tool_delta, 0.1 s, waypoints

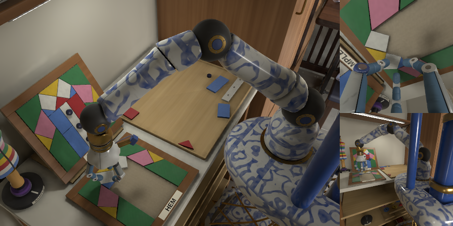R -190 790 489, -4 100 2, -4 2 -100, 34, tips 0 -25 146, 22 12 146, -21 12 146. Base. Camera 845, -1 73 68, 100 1 0

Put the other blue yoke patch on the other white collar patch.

R513454494500500498516t500492500i507505500m493504500 B500501500
